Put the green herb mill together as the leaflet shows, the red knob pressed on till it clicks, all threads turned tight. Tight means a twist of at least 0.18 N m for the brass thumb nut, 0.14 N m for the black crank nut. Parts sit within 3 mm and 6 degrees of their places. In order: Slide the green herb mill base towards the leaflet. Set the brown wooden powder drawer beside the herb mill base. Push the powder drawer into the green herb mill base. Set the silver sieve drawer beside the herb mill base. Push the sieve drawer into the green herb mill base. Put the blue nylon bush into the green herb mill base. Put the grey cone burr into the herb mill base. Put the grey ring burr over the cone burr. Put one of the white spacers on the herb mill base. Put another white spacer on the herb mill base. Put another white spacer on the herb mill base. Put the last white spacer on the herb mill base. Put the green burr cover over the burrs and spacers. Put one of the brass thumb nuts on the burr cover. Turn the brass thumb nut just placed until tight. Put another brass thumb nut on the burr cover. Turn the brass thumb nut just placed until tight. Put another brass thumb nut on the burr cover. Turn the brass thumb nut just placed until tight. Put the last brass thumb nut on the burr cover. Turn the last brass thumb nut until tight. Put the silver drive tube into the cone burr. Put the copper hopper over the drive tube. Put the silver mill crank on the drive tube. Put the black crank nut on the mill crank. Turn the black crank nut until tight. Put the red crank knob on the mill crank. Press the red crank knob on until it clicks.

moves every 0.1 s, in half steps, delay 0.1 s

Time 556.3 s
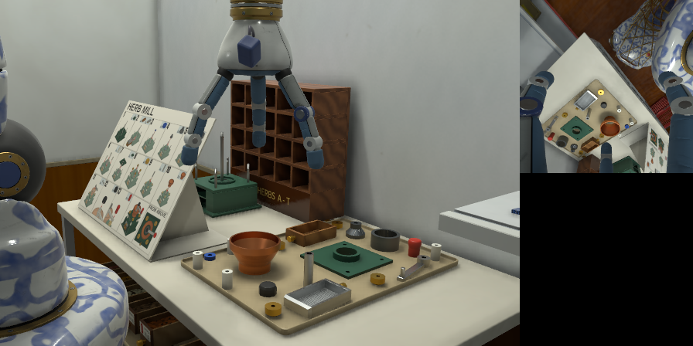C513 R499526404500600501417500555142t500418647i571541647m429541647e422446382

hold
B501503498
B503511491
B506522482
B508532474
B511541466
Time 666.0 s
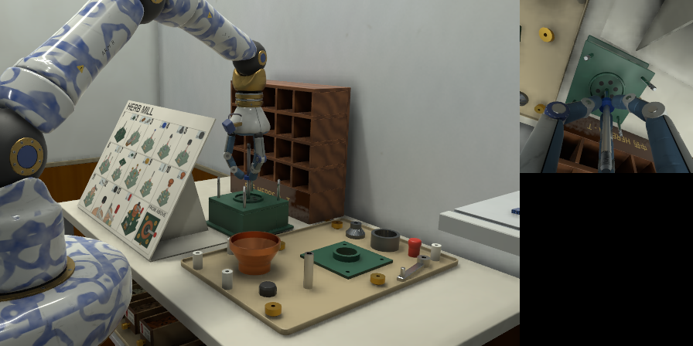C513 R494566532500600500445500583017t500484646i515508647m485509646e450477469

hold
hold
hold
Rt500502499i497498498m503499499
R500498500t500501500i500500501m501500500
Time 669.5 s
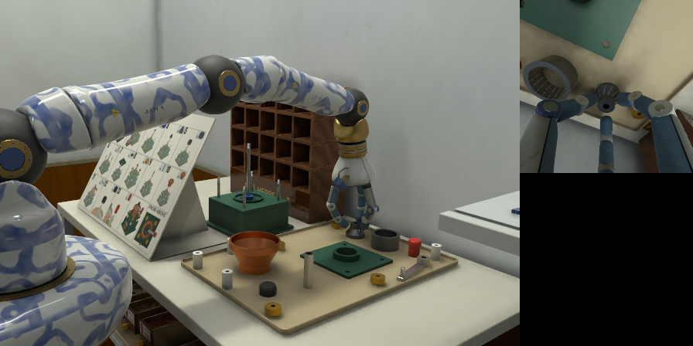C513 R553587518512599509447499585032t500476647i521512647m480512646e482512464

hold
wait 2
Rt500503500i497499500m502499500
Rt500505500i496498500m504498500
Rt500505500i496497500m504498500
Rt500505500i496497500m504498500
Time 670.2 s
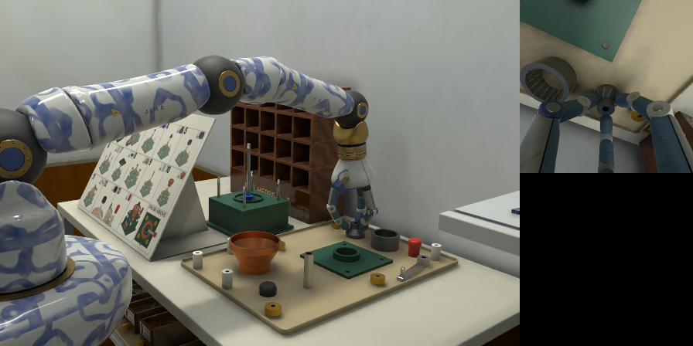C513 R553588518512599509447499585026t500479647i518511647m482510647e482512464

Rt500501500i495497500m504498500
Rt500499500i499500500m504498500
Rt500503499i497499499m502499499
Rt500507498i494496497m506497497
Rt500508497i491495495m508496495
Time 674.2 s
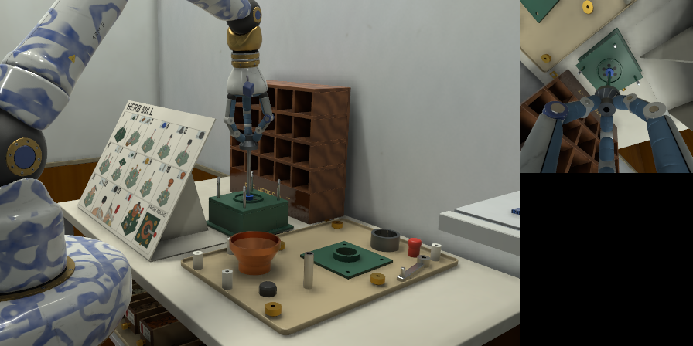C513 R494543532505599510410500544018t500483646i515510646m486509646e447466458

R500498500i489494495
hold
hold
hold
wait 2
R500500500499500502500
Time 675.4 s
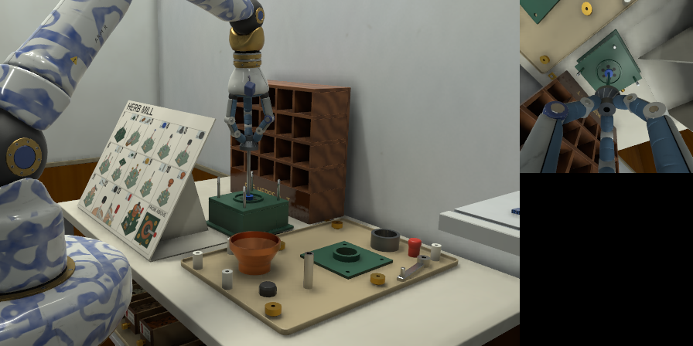C513 R494543532503600508410499544018t500483646i515510647m486509646e448467459

R500500500
hold
hold
hold
R498522499
R500548500
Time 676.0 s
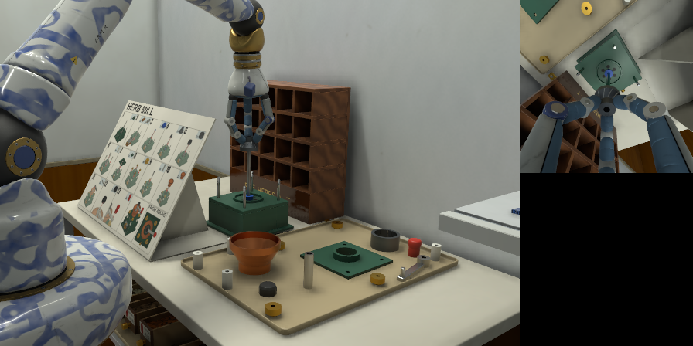C513 R494543532503600508410499544018t500483646i515510647m486509646e449467459

R500566500
R500572500
R498574499i487494494m509495496
R500572500
R500560500
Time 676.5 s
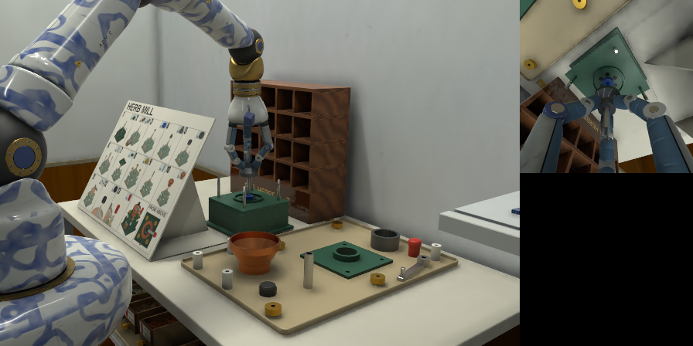C513 R494560532503600508410499544018t500483646i515510647m486509646e451471462

R500544500
R500522500
hold
hold
Rt500506497i491496496m508496497
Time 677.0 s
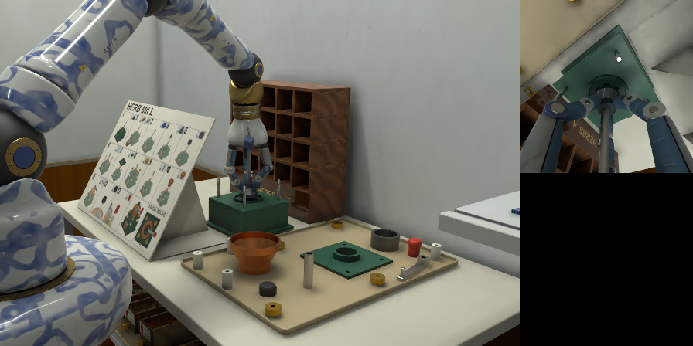C513 R494570532503600508410499544018t500483646i515510647m485510646e452473464

Rt500502499i497499499m503499499
R498496499t500499500i501500500m499500500
R500490500t500499500i501501500m499501500
R500466500t500498500i501501500m498501500
R504442499t500498500i502501500m498501500
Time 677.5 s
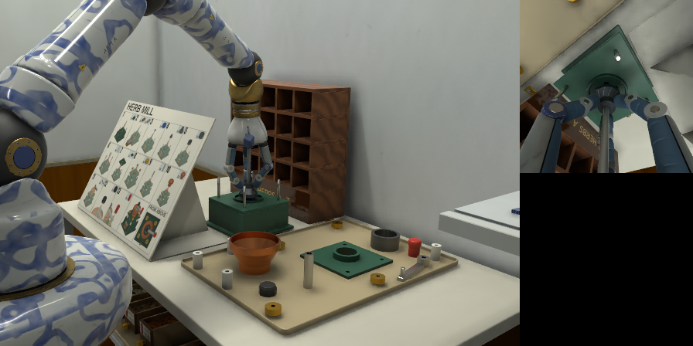C513 R494568532503600508410499544022t500481646i517511647m484510647e452473464

R528436487501498498500t500495500i505502500m495503500
R559450474t500489500i509505500m490505500
R589482462499498496500t500485500i513507499m486507500
R607512454499498496500t500484500i514508499m485508500
R614528452499498496500t500489500
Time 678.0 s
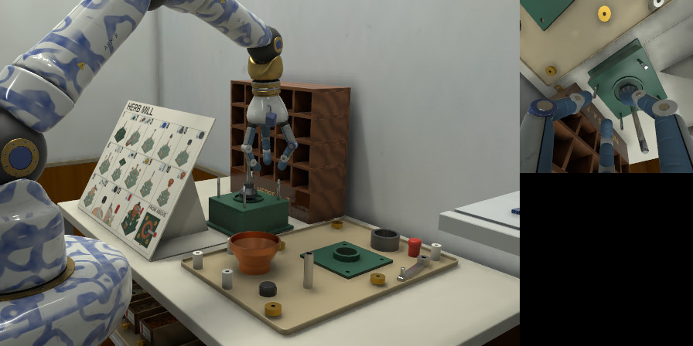C513 R508558526505600508410501543048t500467647i527516647m472516647e455471460

R617530449500498494500i506503500
R617530451500498494500m498501500e553544494
R617528451500496494500e555552494
R617530451500496494500
R615530450500498492500
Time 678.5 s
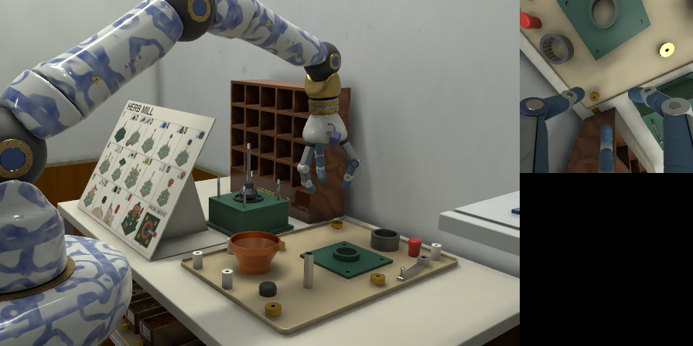C513 R539565514509599508409505540065t500459647i535521646m465521647e470483458

R606526454
R591522462502498494500
R568518471
R546512481499498496500
R528506489
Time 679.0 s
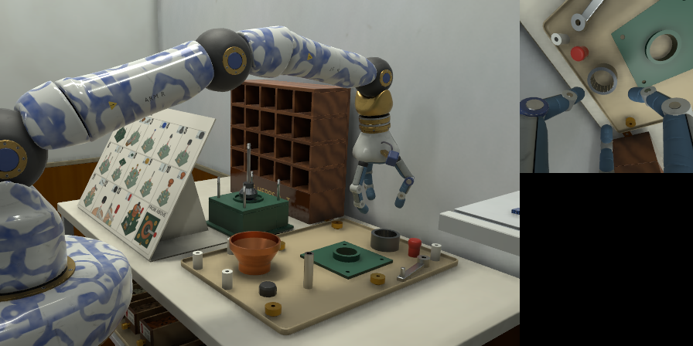C513 R562571504513599509408508539065t500459647i535521646m465521647e485501455

R516504496
R507500498
hold
hold
hold
R500522500502504499500
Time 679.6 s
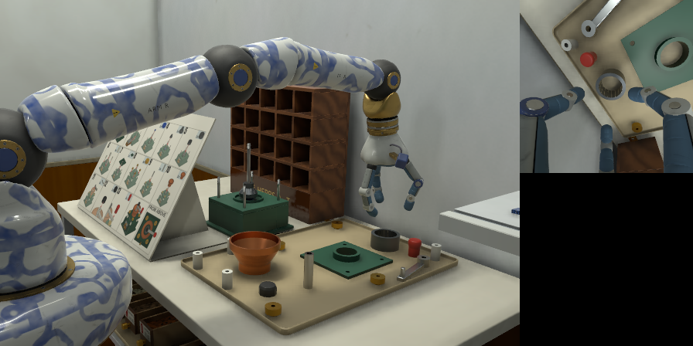C513 R565572502514599508408509538065t500459647i535521646m465521647e487508454

R500546500502506499500
R500558500502508501500
R501558502
R502552501500504500500
R500540500
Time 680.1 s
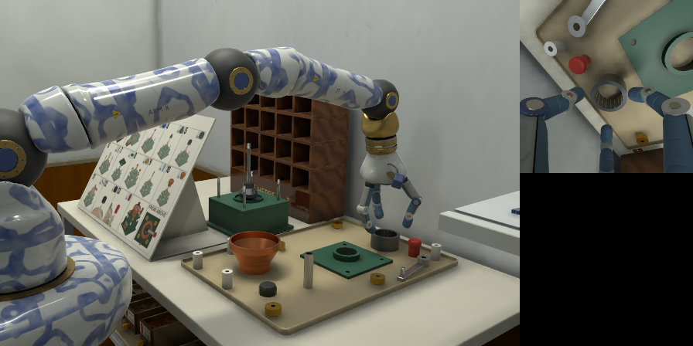C513 R565583503514599509410509543065t500459647i535521646m465521647e488510455

R500522500
hold
hold
hold
hold
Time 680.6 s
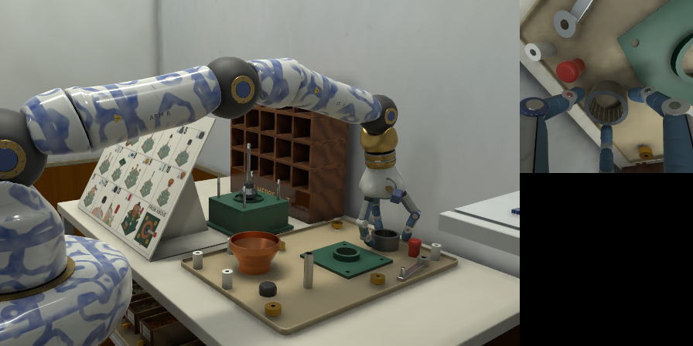C513 R565588503514599509410509544065t500459647i535521646m465521647e488512455

Rt500503500i498498500m502498500
Rt500505500i496497500m504497500
Rt500505500m504497500
Rt500505500i496498500m505497500
Rt500505500i496498500m505498500
Rt500499500i500500501m505498500
Rt500502499i498498499m502499499
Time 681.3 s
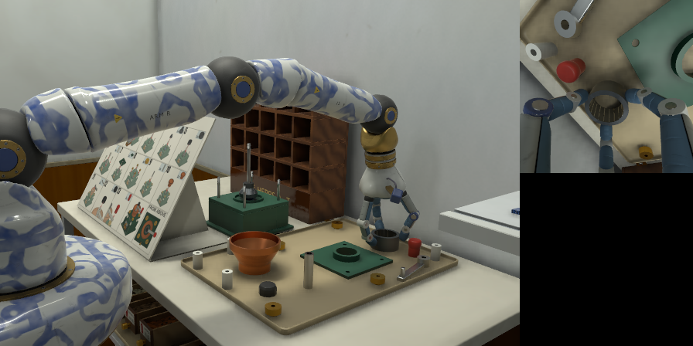C513 R566588503514599509410509544054t500465647i531518647m470517647e488512455

Rt500507498i492495497m507495497
Rt500512497i486492496m512493496
Rt500512496i485492495m514492495
R498494499
R493472502t500511497
R481446507501498498500
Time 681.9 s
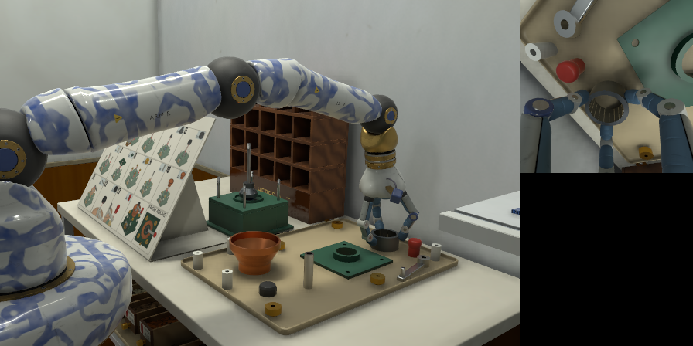C513 R565588503514599509410509544051t500467646i530518646m472517646e488512455

R456424517501496498500i486491495
R431414527500494500500
R416410534499494502500
R414408537499494502500
R414408535499494502500
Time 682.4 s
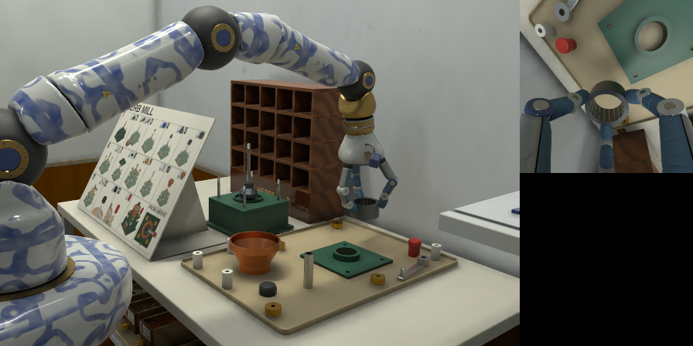C513 R553570508515598510409510540051t500467646i530517646m472517646e479491455

R414408535500494500500
R414408535500494500500
R412410536499494502500
R405422539499494502500
R397436543499492502500e437460504
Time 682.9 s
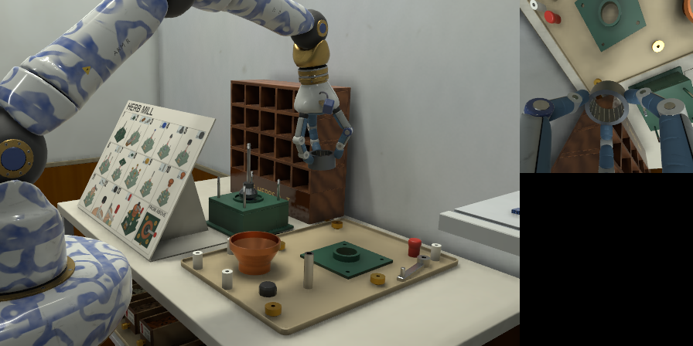C513 R530547517515598511407510536051t500467646i530517646m472517646e463473454

R391460545499492502500
R386480548499494502500
R388496547500494500500
R400510542500494500500
R437540527
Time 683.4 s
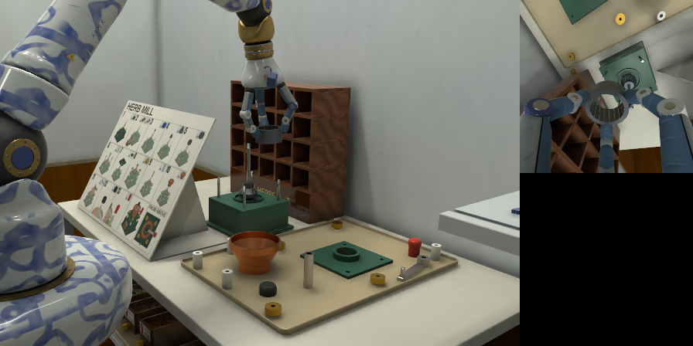C513 R502538529514598511405510530051t500467646i530517646m472517646e448464455

R475570510m513491495
R498584499
R501580498
R500564500
R500546500
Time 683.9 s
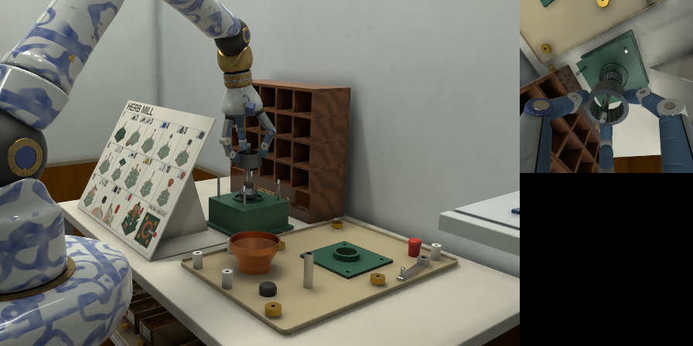C513 R494555532513598511405509529051t500467646i530517646m472516646e446466459

R501526498
R501514498
R500504500
R500500500
hold
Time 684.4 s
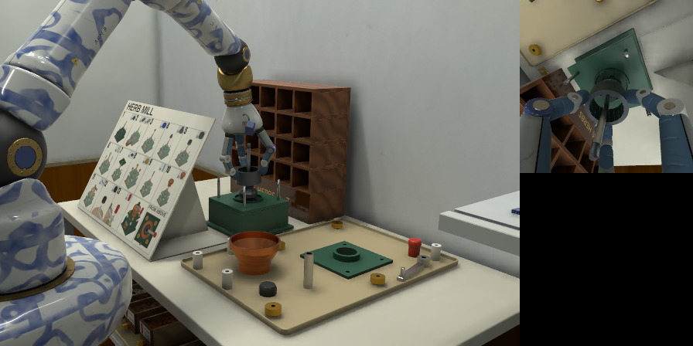C513 R494562532513598511405509529051t500466646i530517646m472516646e448468461

hold
hold
R502506501495500505500
R504516501491500510500
R504524501492500508500
R501524498
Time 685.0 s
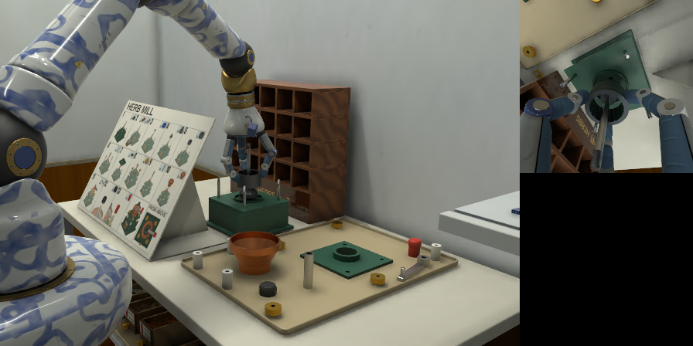C513 R494565532509599507404506528051t500466646i530517646m472516646e450470462

R499524498
R498522499
R500512500
hold
hold
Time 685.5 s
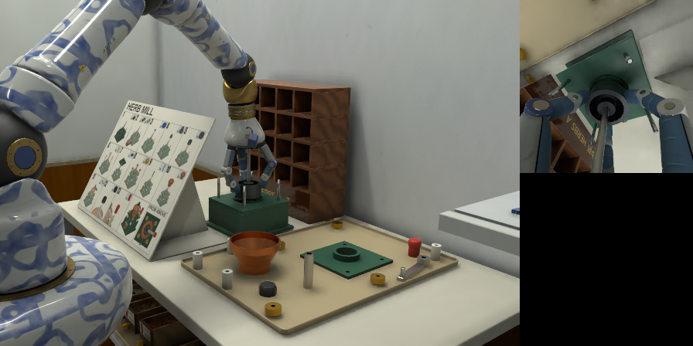C513 R494570532509599507404506528051t500466646i530517646m472516646e451473464

R500498500
hold
R500500500t500506499i493496498m506495498
Rt500499500i499500500m501500500
Ri501500500m499501500
Rt500499500i501501500m499501500
Rt500499500i502501500m498501500
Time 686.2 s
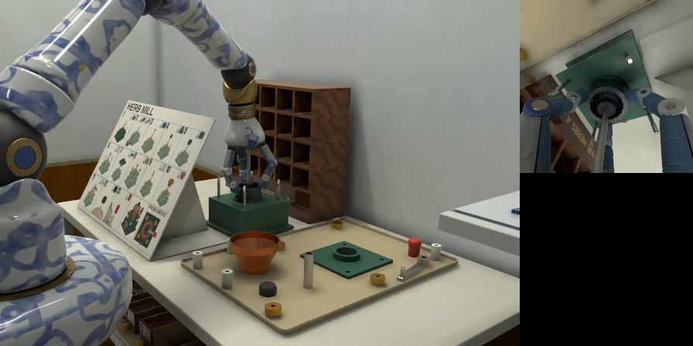C513 R494570532509599507404506528054t500465647i531518646m470517647e451473464

Rt500497500i502501500m498501500
Rt500496500i504502500m496503500
Rt500496500i503501500m496502500
Rm497502500
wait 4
R500496500
R500490500
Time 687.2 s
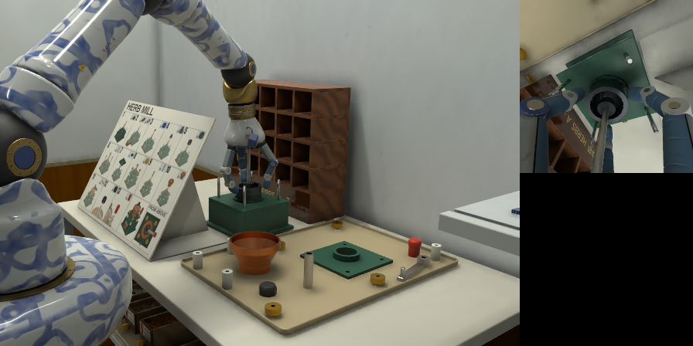C513 R494570532509599507404506528064t500460647i535520646m465520647e451473464

R500482500
R501474498
R501468498
R500472500
R500484500
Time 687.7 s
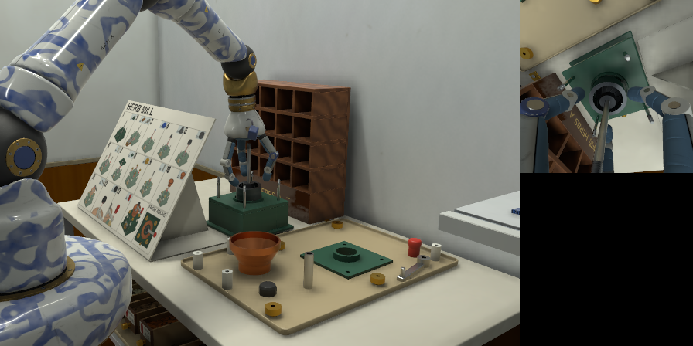C513 R494565532509599507404506528064t500460647i535520646m465520647e450471463

hold
hold
hold
R500518500492472508500t500503499i496498499m504498499
R500534500486450515500t500512497i485492496m515491496
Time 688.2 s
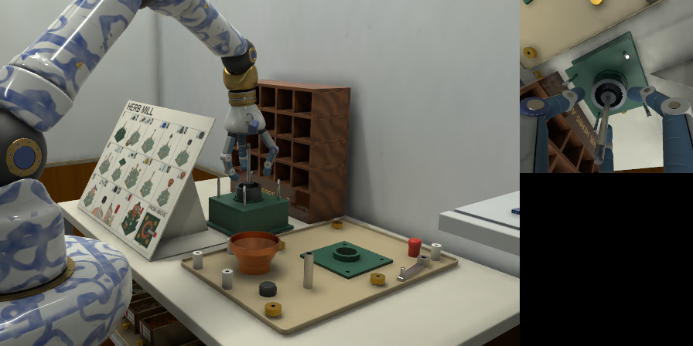C513 R494563532508599506404506527064t500460647i535520646m465520647e450471462

R504536499488460513500t500504499i495497499m505497499
R501526498494482507500t500498501i503502501m497502501
R497514497
R497510495m494503502
R497500495
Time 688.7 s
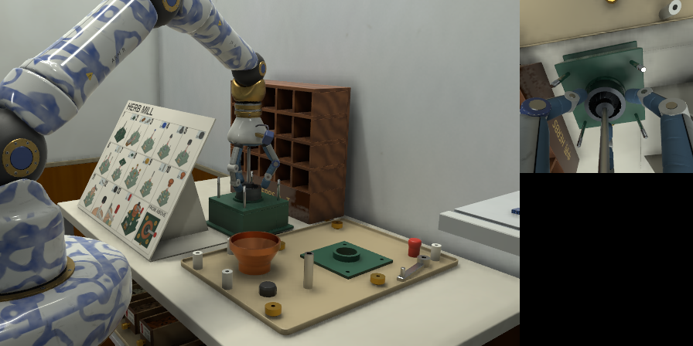C513 R494570532500600500400500502058t500463646i532518646m469518646e456478466

R496498493
hold
hold
hold
R501496502
R503490505
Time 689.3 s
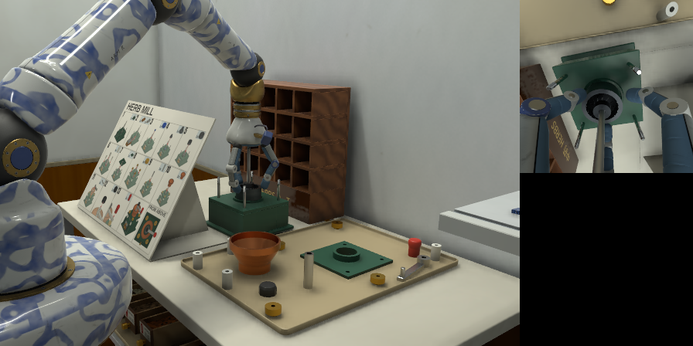C513 R493570531500600500400500503060t500462647i533519646m467519647e456476465

R505468503e492494500
R513450499
R549454496
R587476484500502500500
R582494448501504502500
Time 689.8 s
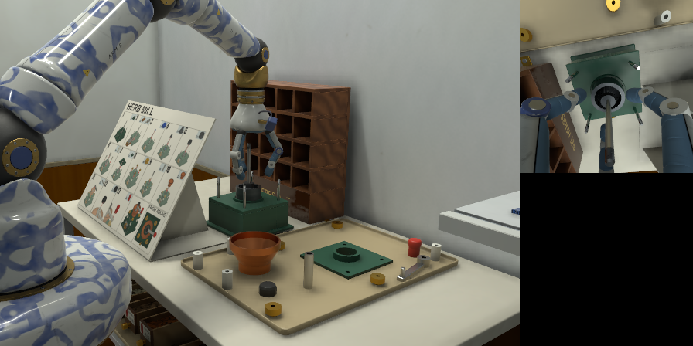C513 R497562531500600500400500503060t500462647i533519646m467519647e456476465

R551498416502506501500
R520496433
R505498474
R501502498
hold
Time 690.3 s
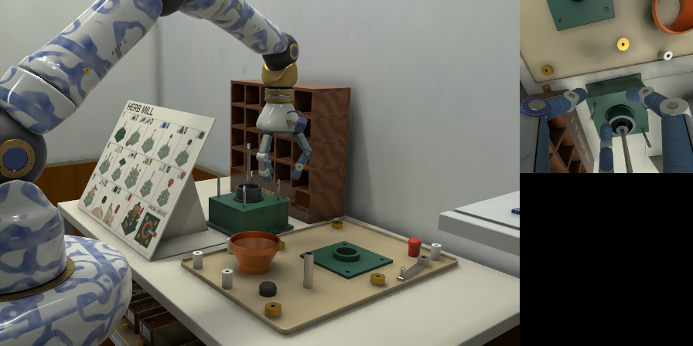C513 R510561518500600501400500506060t500462647i533519646m467519647e461474457

hold
hold
R487500472t500505500i496497500m505497500
R470498440t500511500i491495500m510495500
R451502412501504502500t500512500i490494500m511494500
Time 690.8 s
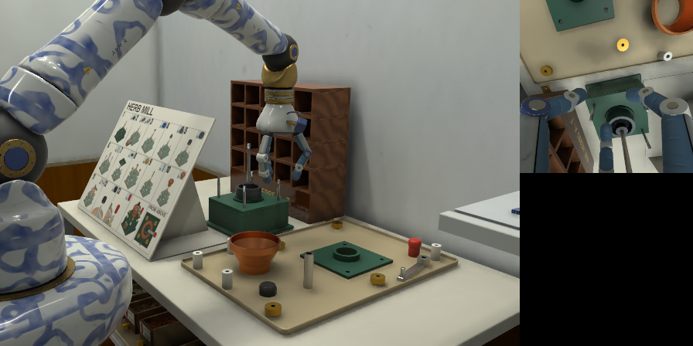C513 R509561517500600501400500506058t500463647i532519646m468518647e460472456

R437512404t500512500i490494500m511494500
R430532415499504502500t500504499i495497499m506496498
R428546435t500517492i478488489m522487488
R441546457499502502500t500502500i497499500m502499500
R460532473t500508497i490494496m510494496
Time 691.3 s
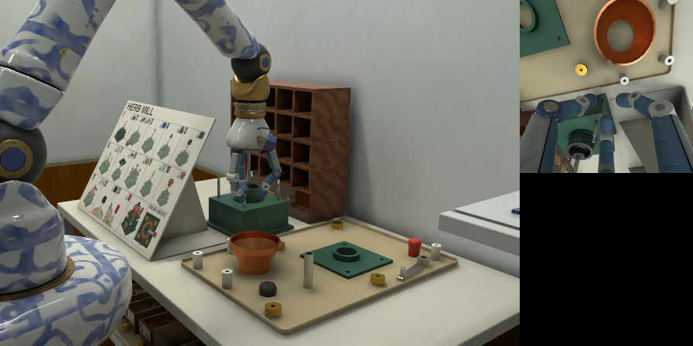C513 R494567495499600502400499509021t500481644i516509644m485509644e450459443

R477518484t500518491i480488486m520488486
R488510491t500495503i506503504m493504504
R495504497i512507507m487508507
Rt500489505
hold
